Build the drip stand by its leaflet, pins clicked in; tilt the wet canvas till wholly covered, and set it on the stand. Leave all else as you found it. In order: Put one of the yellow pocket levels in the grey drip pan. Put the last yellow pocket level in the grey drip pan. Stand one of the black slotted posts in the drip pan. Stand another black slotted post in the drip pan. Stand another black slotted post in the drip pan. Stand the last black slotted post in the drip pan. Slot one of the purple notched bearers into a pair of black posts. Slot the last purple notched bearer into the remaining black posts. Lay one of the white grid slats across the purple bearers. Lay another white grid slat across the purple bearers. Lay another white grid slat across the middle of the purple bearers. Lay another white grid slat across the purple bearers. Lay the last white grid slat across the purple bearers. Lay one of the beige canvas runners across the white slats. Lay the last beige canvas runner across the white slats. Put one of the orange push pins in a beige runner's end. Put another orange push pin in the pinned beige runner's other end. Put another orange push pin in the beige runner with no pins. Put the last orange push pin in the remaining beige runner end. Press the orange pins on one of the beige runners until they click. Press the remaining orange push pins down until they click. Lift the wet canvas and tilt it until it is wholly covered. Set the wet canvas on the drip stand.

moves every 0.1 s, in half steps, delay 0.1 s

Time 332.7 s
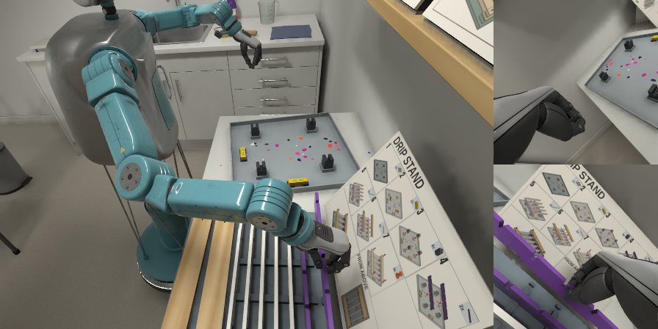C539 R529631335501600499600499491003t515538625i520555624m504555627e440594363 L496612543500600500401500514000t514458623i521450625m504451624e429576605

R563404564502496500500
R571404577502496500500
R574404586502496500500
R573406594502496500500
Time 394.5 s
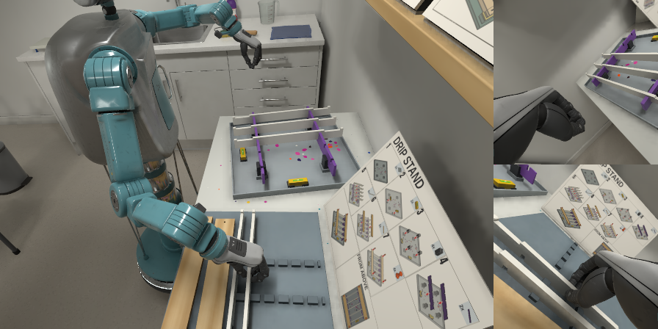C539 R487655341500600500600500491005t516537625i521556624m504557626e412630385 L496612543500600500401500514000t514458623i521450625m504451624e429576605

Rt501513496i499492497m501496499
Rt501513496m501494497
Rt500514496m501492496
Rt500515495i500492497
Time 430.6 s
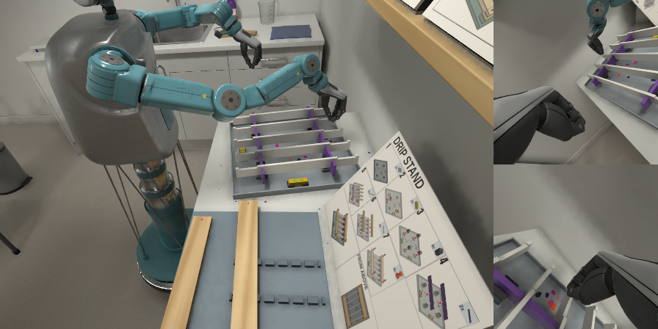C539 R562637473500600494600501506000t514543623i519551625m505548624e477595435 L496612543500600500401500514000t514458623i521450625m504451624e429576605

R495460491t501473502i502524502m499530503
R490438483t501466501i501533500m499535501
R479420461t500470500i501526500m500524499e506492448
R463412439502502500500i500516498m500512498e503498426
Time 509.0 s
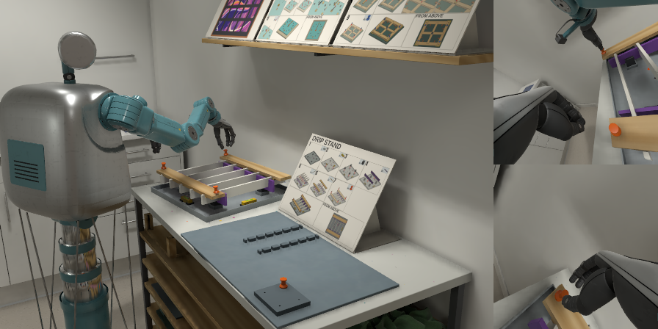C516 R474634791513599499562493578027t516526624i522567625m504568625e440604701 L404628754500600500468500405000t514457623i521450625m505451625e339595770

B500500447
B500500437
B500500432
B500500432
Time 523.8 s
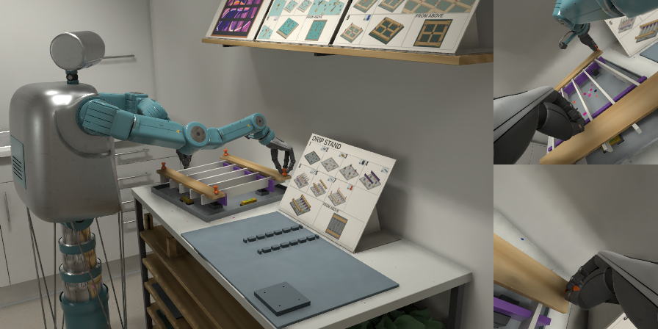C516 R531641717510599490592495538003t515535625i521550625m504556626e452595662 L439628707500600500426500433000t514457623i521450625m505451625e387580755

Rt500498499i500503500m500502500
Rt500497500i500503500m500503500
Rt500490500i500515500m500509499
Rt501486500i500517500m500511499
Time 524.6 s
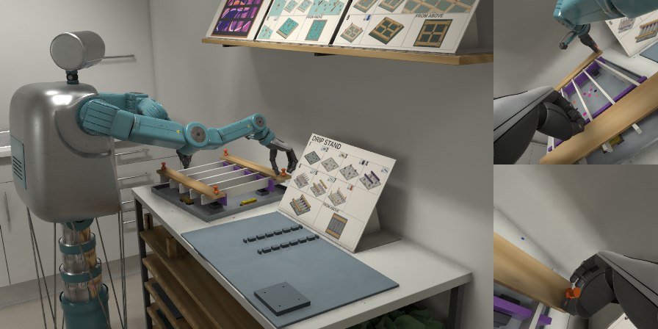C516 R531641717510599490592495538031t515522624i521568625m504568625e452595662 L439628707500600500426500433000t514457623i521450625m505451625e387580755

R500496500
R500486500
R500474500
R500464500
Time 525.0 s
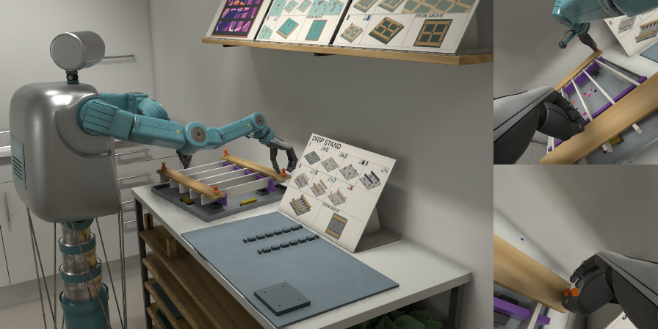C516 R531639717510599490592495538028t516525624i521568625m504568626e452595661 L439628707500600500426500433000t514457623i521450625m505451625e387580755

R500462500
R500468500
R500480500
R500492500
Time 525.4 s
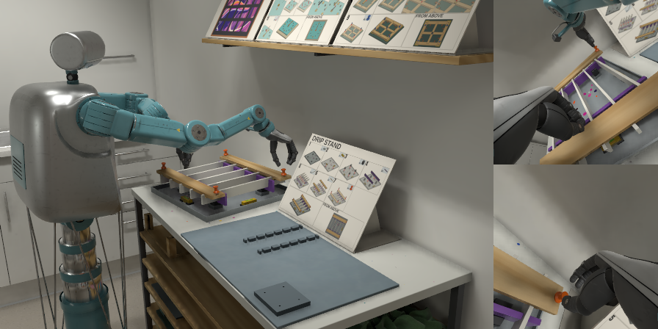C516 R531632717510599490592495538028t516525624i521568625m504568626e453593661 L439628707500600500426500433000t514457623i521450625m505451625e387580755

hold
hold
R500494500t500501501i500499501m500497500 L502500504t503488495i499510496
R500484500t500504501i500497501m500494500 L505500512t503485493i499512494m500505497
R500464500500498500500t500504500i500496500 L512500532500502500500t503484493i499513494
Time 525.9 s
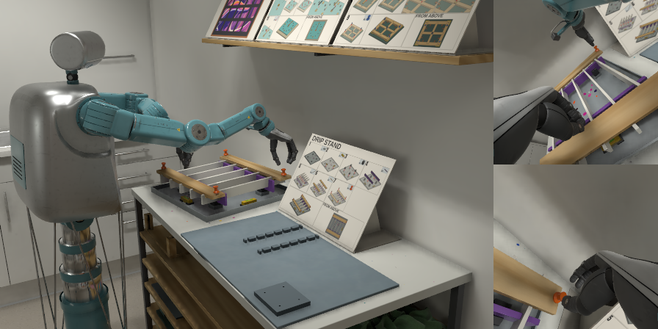C516 R531631717510599490592495538027t516525625i521568626m504566626e453592661 L439628707500600500426500433000t514456623i521450625m505451625e386580756

R500446500502496501500t500506500i500493500m500494500 L518500553501504498500
R501444496504490501500t499506500i500493500m500494500 L527500579501504498500i497511495
R499454492509484502500i500494500m500494500e516498469 L536500599503506497500
R499474489513476503500t500505500i500493500m500494500 L543498613503506497500
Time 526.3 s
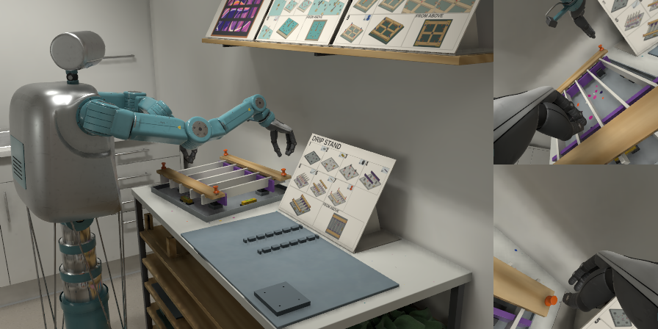C516 R531621717510599492590494543013t515532625i521560626m504559626e456590658 L444628720501600501424501435000t514455623i522451625m504452624e381580765

R500490487513472503500t500506500i500493500m500494500 L543500616503506497500i499512495e462488554
R500502487512476505500t500506500i500493500m500494500 L544500617503506497500e462488547
R501510490510480503500t500506499i500494499 L543500619503508497500e466492539
R500528494506488502500i500497499m500498499 L543498619501508496500i500513494e470496532
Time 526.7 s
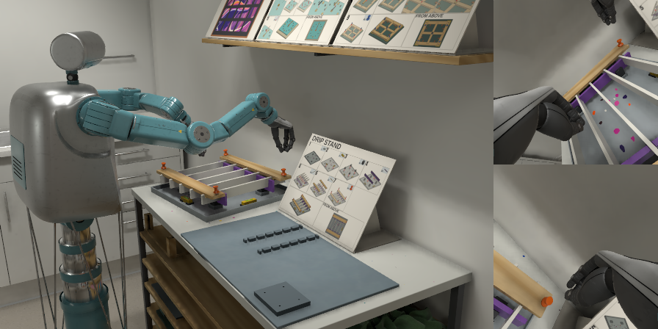C516 R531619715508600503582492557000t515538625i521553626m504551626e457594651 L453628744502600503421503439000t513455623i520450625m504451624e374577775

R500546497502494501500t501507498i499495498m500498499 L543500619501506496500e476498524
R500554500502498501500t501513496i499491497m500496498 L545500620503506497500e484500515
R500552500t502519493i498487495m501494497 L544500617503508497500i497510495e495500506
R501538498t502518492i499486494 L544500614504508495500
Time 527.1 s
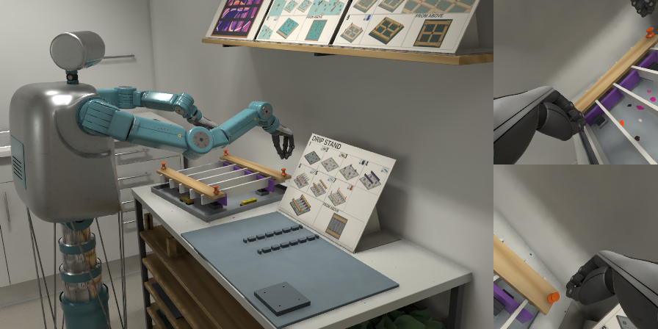C516 R531628714507600505579492560000t515543624i521551626m504549625e456598650 L462628769504600503418505443000t514455622i523452624m504451624e370577778

R500520500t502513495i499490495m501497498 L539500608502506494500
Rt502514494i499489495 L532510588501504496500i498511495
Rt502517493i497488495m500495498 L525520566501504498500i498512495
Ri498487494m500495497 L517524538
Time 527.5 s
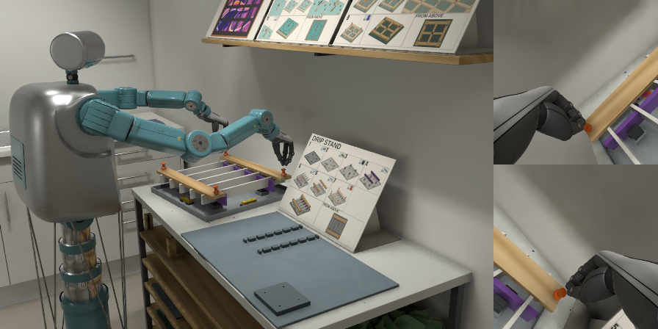C516 R531632714507600505579492560000t515544623i522551625m505549625e456599650 L469629790506600504416508446000t514455622i522451625m504451624e373579775

L508518518
Rt502515493i497488494 L503510505501500498500
R500500500t503516493i498487494
hold
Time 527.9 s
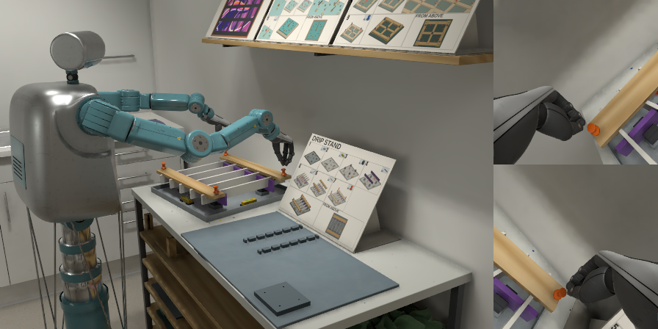C516 R531632714507600505579492560000t514544623i520551625m505549624e456599650 L471632794507600505416508447000t513455622i521450625m504451624e375580773

hold
hold
R501510498 L500514497
R504520495 L500524497
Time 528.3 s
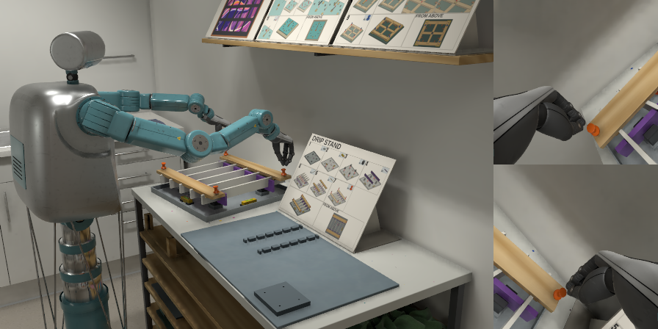C516 R531633714507600505579492560000t514544623i522550625m505549624e456599650 L471633794507600505416509447000t513455622i521450625m504451624e374581773

R503522497 L501524498
R501512498 L500514500
R500508500 L500508500
R500506500
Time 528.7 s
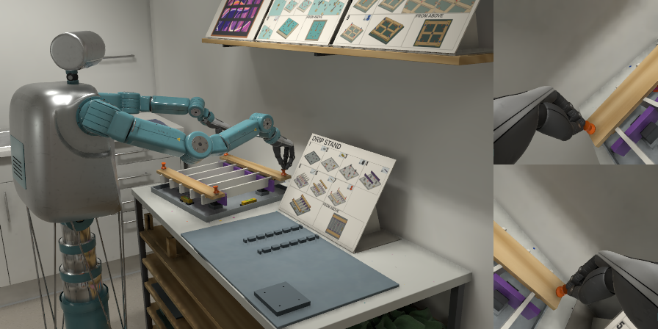C516 R531636714507600505579491560000t514544623i522550625m505549624e455600650 L471636793507600505416509447000t513455622i521451625m504451624e375582772

R500508500 L500510500
R500510500
R500514500
R500516500
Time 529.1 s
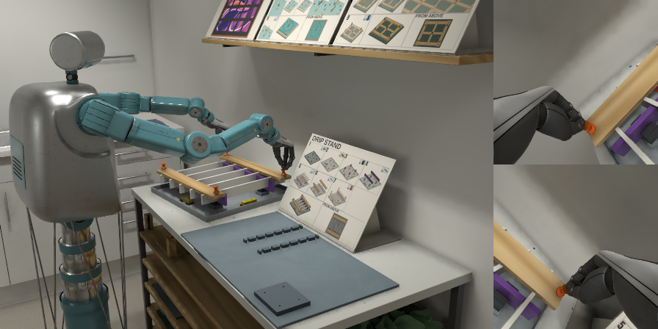C516 R531636714507600506579491560000t514544623i522550625m505549624e455600650 L471636794507600505416509447000t513455622i521451625m504451624e375582772

R501518498
R500520497
R498522499
R498524499 L500508500
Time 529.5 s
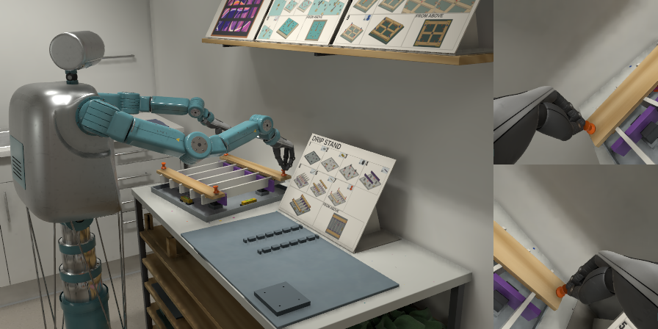C516 R532637714508600506579490560000t514544623i522550625m505549624e455601650 L471636793507600505416509447000t513455622i521451625m504451624e375582772

hold
hold
hold
hold
hold
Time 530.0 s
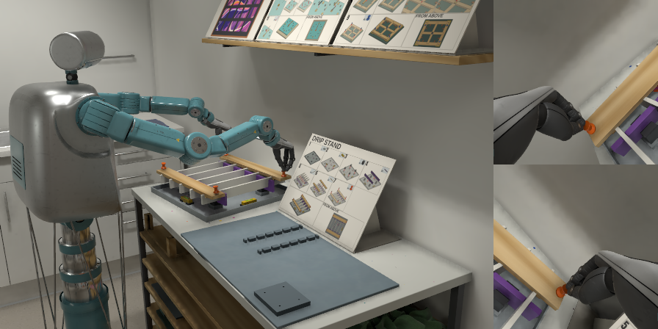C516 R532638714508600506579490560000t514545623i522550625m505549624e455601650 L471636794507600505416509447000t513455622i521451625m504451624e375582772

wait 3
R500510497 L500510500
R500502497 L500514500
L500516500
R498502499 L498518499
L497520497499500502500
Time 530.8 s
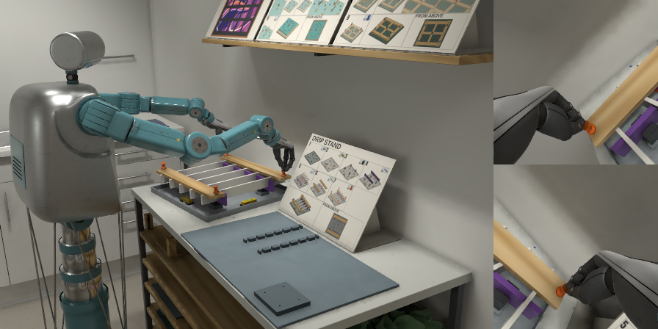C516 R531637714507600505579491560000t514545623i522550625m505549624e455601650 L472636794508600505416509447000t513455622i521450625m504451624e375583772

L497522497
L497524500
L498524499
Rt503516493
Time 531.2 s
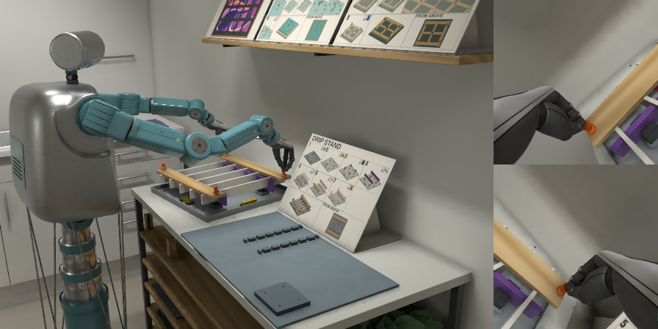C516 R531637713507600505579491560000t514545623i522550625m505549624e455601650 L472638794508600505416510447000t513455622i521450625m504451625e375583772

hold
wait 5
L497518497
R502502501 L497508497
R502498501 L497500497
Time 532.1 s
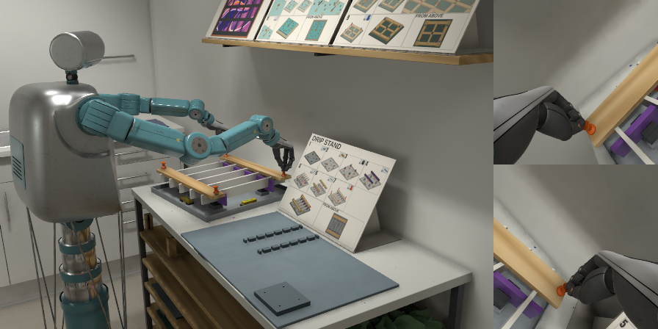C516 R531637713507600505579491560000t514545623i522550625m505549624e455601650 L472638794508600505416510447000t513455622i521450625m504451625e375583772

R502490501 L498492499
R502482501 L498486499
R500480500 L498480499
R500480500 L500480500
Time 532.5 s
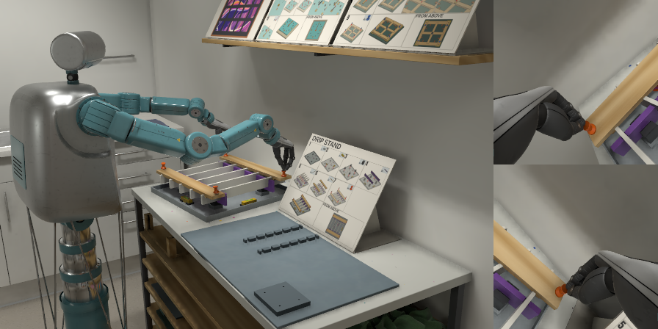C516 R531635714507600505579492560000t514545623i522550625m505549624e455600650 L471635793507600505416509447000t513455622i521450625m504451625e374582773

L500486500
R503494500
R500498500
hold
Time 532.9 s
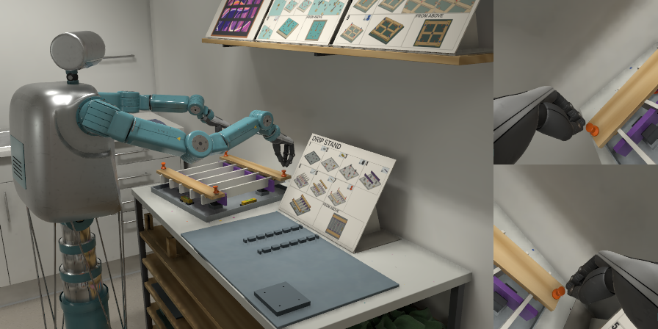C516 R532633714507600505579492560000t514545623i522550625m505549624e456599650 L471633793507600505416508447000t513455622i521450625m504451625e374581773

hold
hold
hold
R500494500 L497500497e499492504
R500484500 L492500493
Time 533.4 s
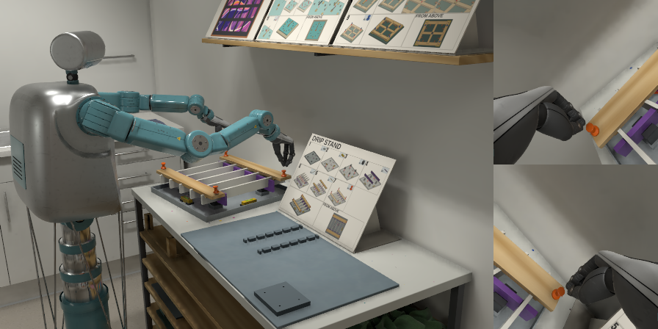C516 R531632714507600505579492560000t514545623i522550625m505549624e456599650 L471633793507600505416508447000t513455622i521450625m504451625e374581773

R500460500 L476498482500496500500
R497438497 L456498468499494502500
R488420490500498500500 L435496452497492503500
R474414481 L419494441497490503500
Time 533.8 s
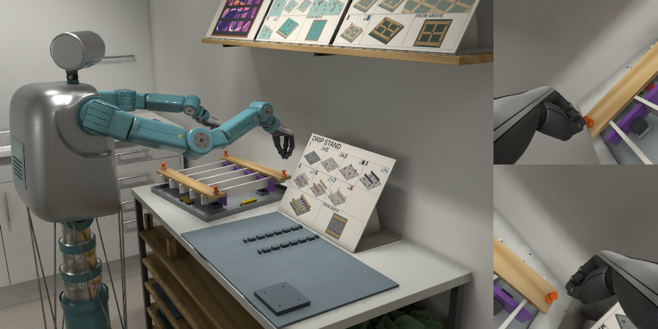C516 R530621713507600505579491561000t514545623i522550625m505549624e457596649 L463633787506600505417508444000t513455622i521450625m504451625e367580781

R452428464499494502500 L407494430497488503500e445492542
R432446447497492503500 L402492427496488505500e452490535
R413472433496488505500 L401492425496488505500e458494527
R402490424496488505500 L401492425496488505500e467498519
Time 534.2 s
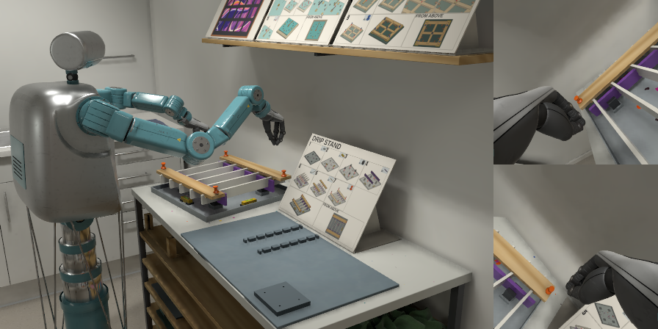C516 R518609703506600504576492565000t514545623i522550625m505549624e458601639 L443631772505600503422506437000t513455622i521450625m504451625e356579788

R396504421498486506500 L401492425496488507500e475500513
R395514420498486506500 L401494425496488507500e484502507
R395534420495486506500 L405496426496488505500e493502502
R395554420495486506500 L411500432496488505500
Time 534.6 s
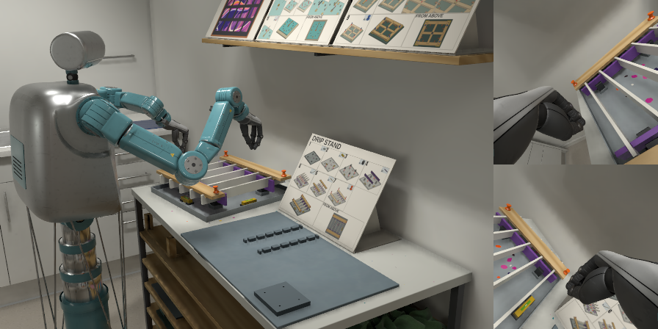C516 R493613684504600503569495573000t514545623i522550625m505549624e452613621 L421630755502600501429503430000t513455622i521450625m504451625e351579791

R398574423495488506500 L426504445498490506500
R402582427496488505500 L444508457499492504500
R417578437496490505500 L467512474
R435564452496492505500 L483514486499498502500
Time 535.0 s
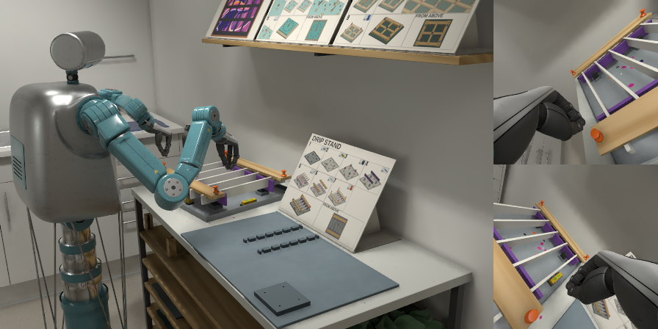C516 R476626671502600501563498577000t514545623i522550625m505549624e437624601 L411631748501600501432501427000t513455622i521450625m504451625e352582790

R461544472
R480524486 L498504499
R492510493500498503500
hold
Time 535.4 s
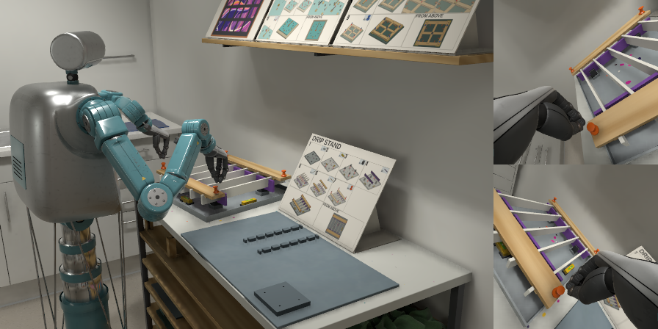C516 R471633667500600500562500579000t514545623i522550625m505549624e431626595 L410632747500600500432500427000t513455622i521450625m504451625e352583790

hold
hold
hold
R499510502 L498512499
R499518502 L498522496
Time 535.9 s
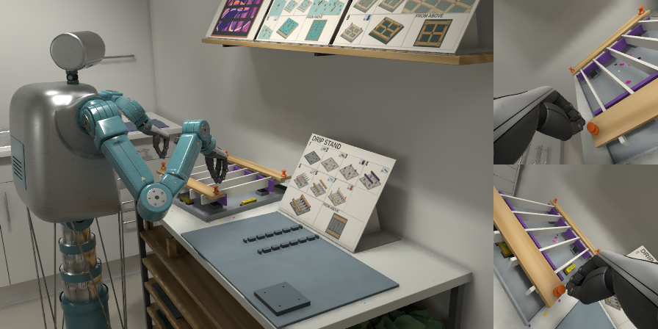C516 R471633667500600500561500579000t514545623i522550625m505549624e430626595 L410633747500600500432500427000t513455622i521450625m504451625e352583790

R499518502 L498522499
R500512500 L500514500
R500508500 L500508500
R500506500 L498506499
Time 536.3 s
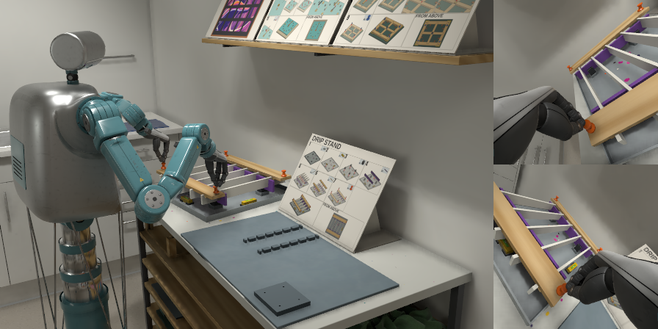C516 R471636667500600500561500579000t514545623i522550625m505549624e429627594 L410636747501600500432501427000t513455622i521451625m504451625e352585789

R500508500
R500510500
R500512500
R498514499 L500506500
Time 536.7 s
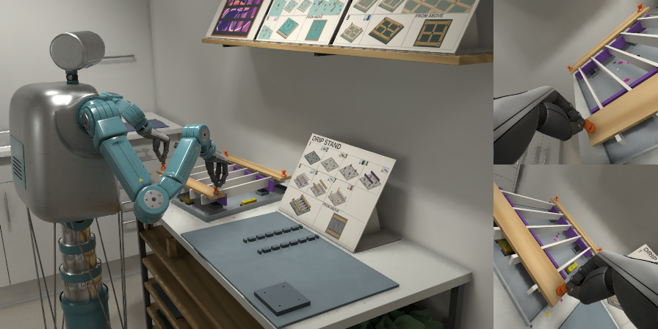C516 R471636668501600501561499579000t514544623i522550625m505549624e428627594 L410636747501600500432501427000t513455622i521451625m504451625e352585789

R498516499
R498518499
R497520500
R497518500
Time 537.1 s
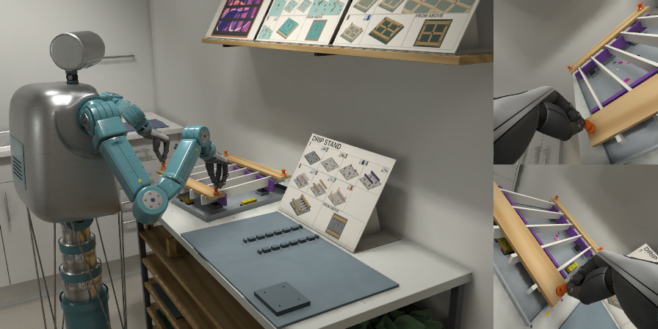C516 R471638668501600501561499579000t514544623i522550625m505549624e427628594 L410636747501600500432501427000t513455622i521451625m504451625e352585789

hold
Ri498488495
R497514500
hold
hold
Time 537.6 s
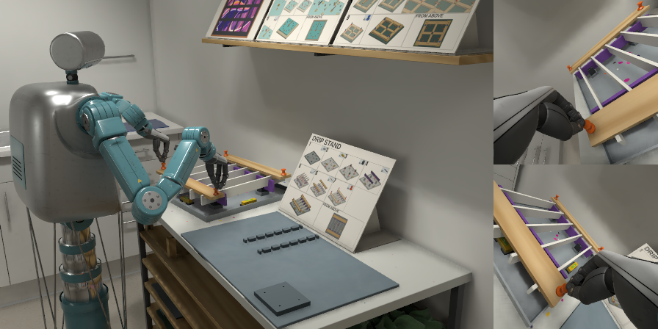C516 R471638668501600501561499579000t514544623i522549625m505549624e427628594 L410636747501600500432501427000t513455622i521451625m504451625e352585789

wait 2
R498512499
R498506499 L500508500
R498498499 L500512500
L497514500
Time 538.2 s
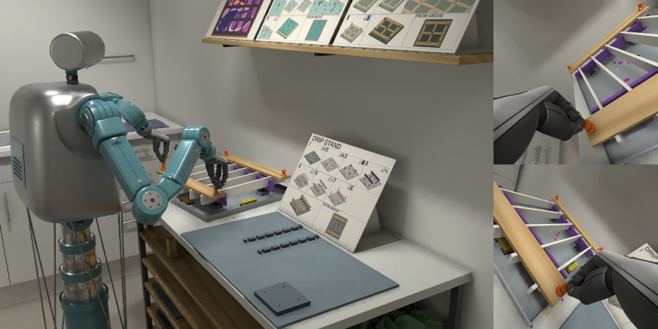C516 R471637667500600501561499579000t514544623i522550625m505549624e428627594 L410636747501600500432501427000t513455622i521451625m504451625e352585789

R497500500 L497516500
L496516499
L498518499
R500504500 L497518497
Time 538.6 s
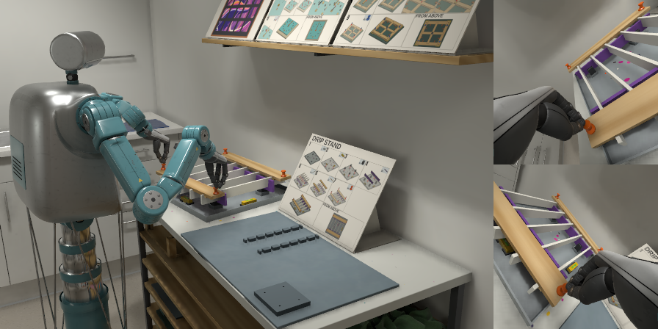C516 R470637667500600500561500579000t514544623i522549625m505549624e428627594 L410637747501600500432501427000t513455622i521451625m504451625e352586789

L497520497
hold
L498516499
hold
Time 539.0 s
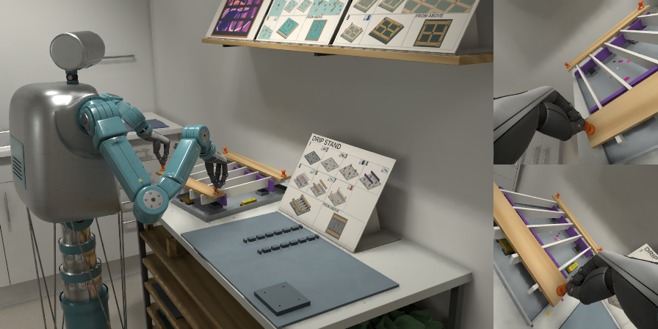C516 R470637667500600500561499579000t514544623i522549625m505549624e428627594 L410638747501600501432501427000t513455622i521451625m504451625e352587789

hold
hold
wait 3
R500502500 L498502499
R500500500 L497494497e504486501
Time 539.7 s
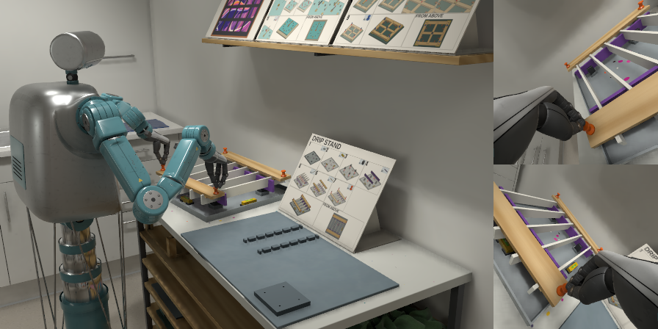C516 R470637667500600500561500579000t514544623i522549625m505549624e428627594 L410638747501600501432501427000t513455622i521451625m504451625e352586789

R500492500 L498488499e504484501
R500484500 L498484499
R500480500 L500480500
R500480500 L500480500
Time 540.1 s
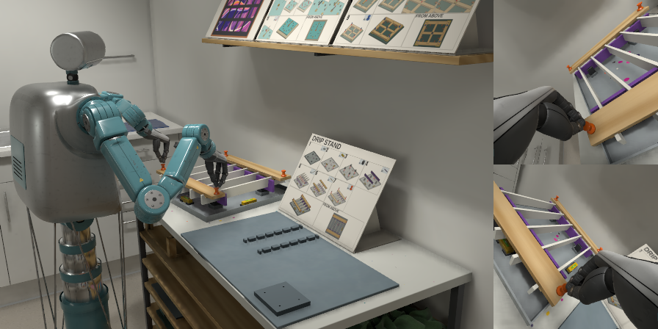C516 R470635667500600500561500579000t514544623i522550625m505549624e430626595 L410635747500600500432500427000t513455622i521451625m504451625e352584789

R500488500 L500488500
R500494500 L500494500
hold
hold
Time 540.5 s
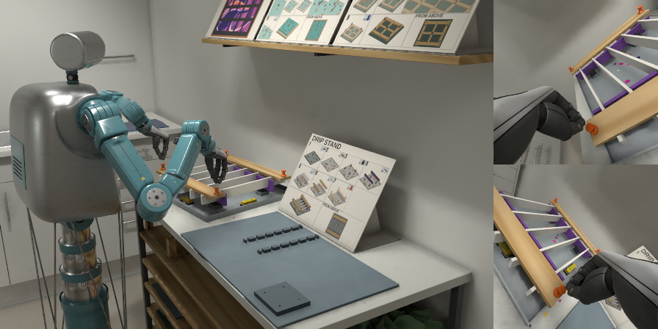C516 R470633667500600500561500579000t514544623i522550625m505549624e431626595 L410633747500600500432500427000t513455622i521451625m504451625e352583790

hold
R500498503 L505496504
R500492506503502503500 L508490512497502497500
R498478514506508508500 L519476533492504493500
R496464526511512515500 L530464554488506490500
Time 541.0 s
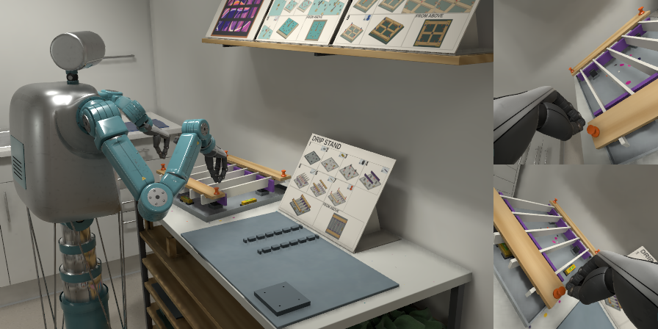C516 R470631668499600502562500578000t514544623i522550625m505549624e432626597 L411631748501600499431500427000t513455622i521451625m504451625e349581791

R493448542517516520500e537488537 L529450583480510483500
R492442549522520524500e545476528 L515442602476516476500
R490444552524522524500e537476524 L475442605471518472500
R490456552526522522500e522494532 L437454591471516472500
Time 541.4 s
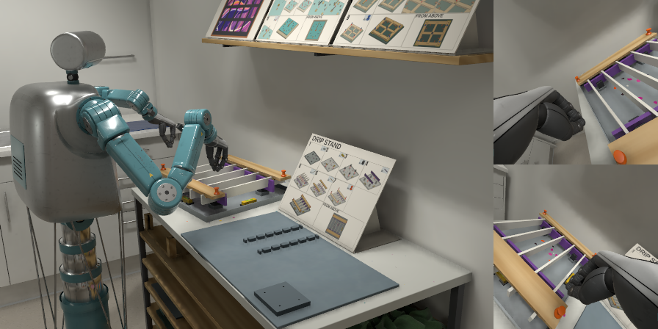C516 R469621677485598515572500570000t514544623i522550625m505549624e440622603 L416621765513598484425499434000t513455622i521451625m504451625e324577798

R491472545523520520500 L423470565476512479500
R493486533518516516500 L429486539483510486500
R499494520513510509500 L455494519489506491500
R501498508 L475500508
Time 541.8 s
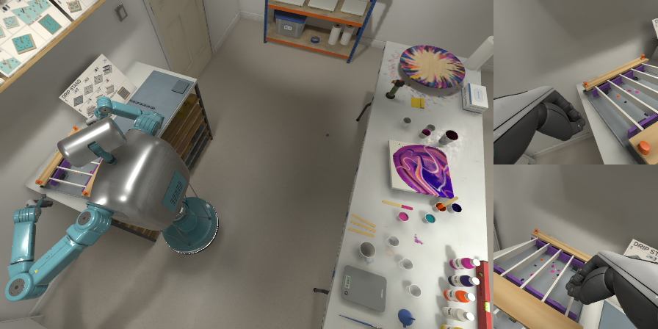C563 R277778445489591460403500526000t514544623i522550625m505549624e353787474 L247778338510591540597500474000t513455622i521451625m504451625e297737246

R498502498 L504502491
R500502498500500500500
hold
R500500500
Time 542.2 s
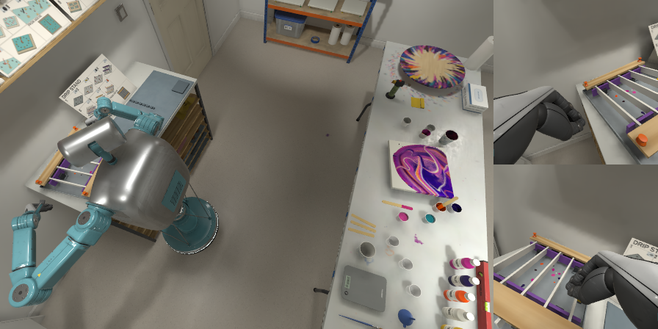C563 R276778445489591460403500526000t514544623i522550625m505549624e353787473 L247778337511591540597500474000t513455622i521451625m504451625e298737245

hold
hold
Le500514502
Le500524502
Le501530504
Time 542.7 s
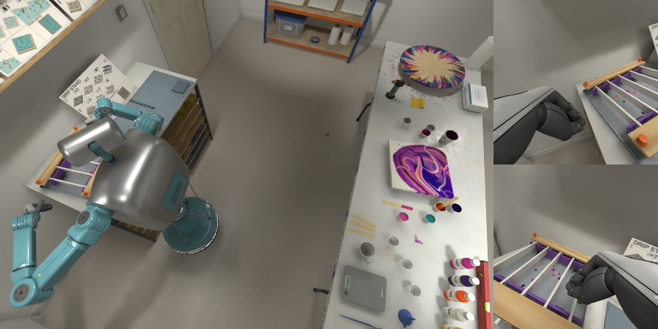C563 R276778445489591460403500526000t514544623i522550625m505549624e353787473 L247778337511591540597500474000t513455622i521451625m504451625e298739245

Le501530504
Le501534506
L500500500e501536506
Le501540508
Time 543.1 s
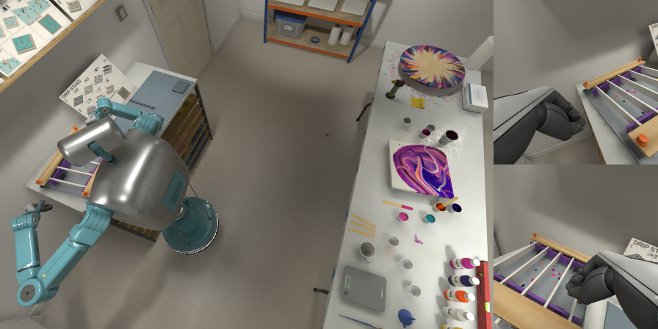C563 R276778445489591460403500526000t514544623i522550625m505549624e353787473 L247778337511591540597500474000t513455622i521451625m504451625e298746246

Le502544510
Le501550514
Le501556518
Le503562524
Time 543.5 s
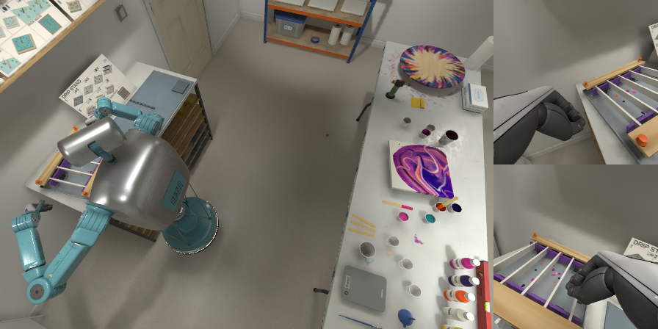C563 R276778445489591460403500526000t514544623i522550625m505549624e353787473 L247778337511591541597500474000t513455622i521451625m504451625e299756249

Le502568532
Le502572540
Le501574549
Le502572555
